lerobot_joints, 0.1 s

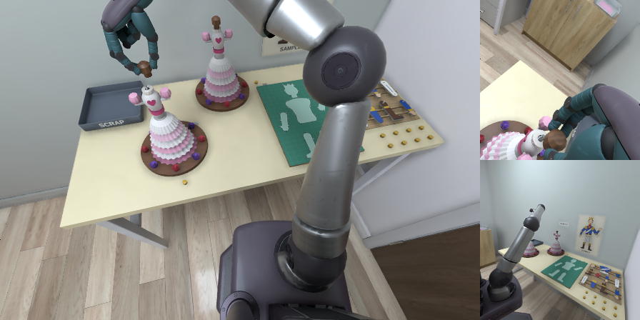R joints -7 34 60 48 3 94 -52, 391 373 292, -9 -4 -99, -38 93 0, 19, tips 15 30 124, 24 63 125, 6 63 125, -10 43 56, -22 42 50. Torso joints 436. Base. Camera 10 157 546, 52 2 -86, 3 -100 0
{"j1.pos": -7.4, "j2.pos": 34.4, "j3.pos": 59.6, "j4.pos": 48.2, "j5.pos": 3.4, "j6.pos": 93.8, "j7.pos": -52.3, "grip.pos": 19, "thumb_x.pos": 15.4, "thumb_y.pos": 29.6, "thumb_z.pos": 124.1, "index_x.pos": 24.5, "index_y.pos": 62.8, "index_z.pos": 125.3, "middle_x.pos": 6.2, "middle_y.pos": 63.4, "middle_z.pos": 125.1, "ring_x.pos": -10.0, "ring_y.pos": 42.8, "ring_z.pos": 55.7, "little_x.pos": -21.9, "little_y.pos": 42.0, "little_z.pos": 50.4, "t1.pos": 436.0, "forward.pos": 0.0, "left.pos": 0.0, "turn_left.pos": 0.0}

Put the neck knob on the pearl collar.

{"j1.pos": -9.2, "j2.pos": 35.0, "j3.pos": 60.1, "j4.pos": 48.2, "j5.pos": 3.3, "j6.pos": 93.6, "j7.pos": -53.1, "grip.pos": 4, "thumb_x.pos": 16.3, "thumb_y.pos": 46.3, "thumb_z.pos": 118.7, "index_x.pos": 22.1, "index_y.pos": 53.7, "index_z.pos": 122.6, "middle_x.pos": 6.3, "middle_y.pos": 55.1, "middle_z.pos": 122.3, "ring_x.pos": -10.1, "ring_y.pos": 43.1, "ring_z.pos": 55.7, "little_x.pos": -21.2, "little_y.pos": 41.1, "little_z.pos": 50.9, "t1.pos": 436.0, "forward.pos": 0.0, "left.pos": 0.1, "turn_left.pos": 0.0}
